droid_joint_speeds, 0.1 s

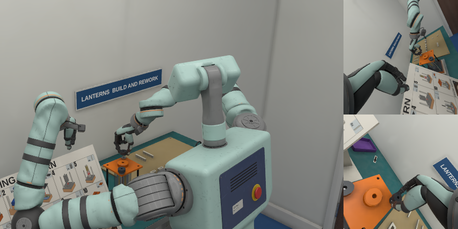R joints 117 60 -96 125 -135 76 -113, 475 -75 181, 0 1 -100, 98 19 0, 11, tips 13 23 105, 13 56 106, 6 37 52. L joints 60 52 8 123 139 -132 59, 426 199 324, 10 -14 -99, -58 80 -17, 9, tips 13 -29 105, 18 -50 105, 4 -50 106. Torso joints 202. Base. Camera -573 1013 957, 57 -73 -39, -78 -63 5

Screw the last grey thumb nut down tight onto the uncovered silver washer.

[0.04, -0.01, -0.08, 0.09, -0.23, 0.09, 0.08, 1.00, 0.000, 0.000, 0.000, 0.000, 0.000, 0.000, 0.000, 0.000, 0.000, 0.00, 0.00, 0.00, 0.00, 0.00, 0.00, 0.00, 0.90, 0.000, 0.000, 0.000, 0.000, 0.000, 0.000, 0.000, 0.000, 0.000, 0.000, 0.000, 0.000, 0.00]
